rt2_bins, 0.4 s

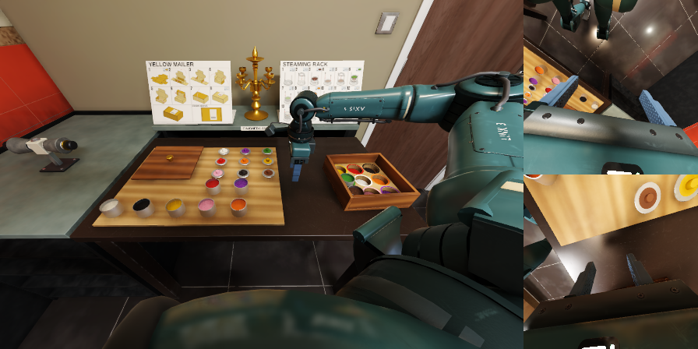R 421 -347 115, 0 0 -100, 84 -54 0, 57. L 263 235 419, 0 0 -100, 0 100 0, 110. Base. Head -30 42. Camera 102 -42 485, 64 -37 -67, -50 -87 0

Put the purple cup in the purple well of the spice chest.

0 180 202 126 128 128 32 123 128 128 128 128 128 128 0 128 128 128 128 128
